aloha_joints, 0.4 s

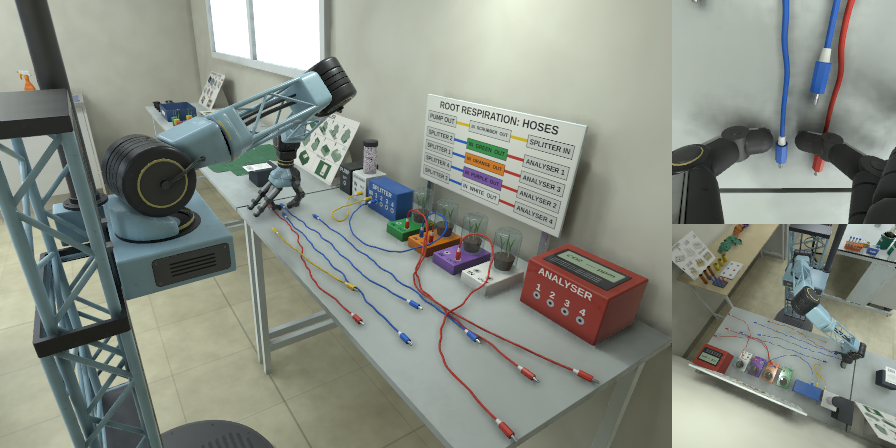R joints -12 74 56 86 -66 54 -94, 570 563 5, -5 9 -100, -100 0 5, 22, tips 0 -24 158, 30 125 157, 0 22 160, -30 125 157. Torso joints 606. Base. Camera -23 -839 659, 46 78 -43, 86 -51 0
[-0.215, 1.298, 0.978, 1.507, -1.145, 0.939, -1.638, 0.14, 0.000, -0.024, 0.158, 0.030, 0.125, 0.157, 0.000, 0.022, 0.160, -0.030, 0.125, 0.157, 0.606, 0.000, 0.000, 0.000]

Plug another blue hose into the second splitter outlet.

[-0.215, 1.299, 0.978, 1.506, -1.145, 0.940, -1.639, 0.06, 0.000, -0.017, 0.158, 0.030, 0.124, 0.157, 0.000, 0.014, 0.160, -0.030, 0.125, 0.157, 0.606, 0.000, 0.000, 0.000]
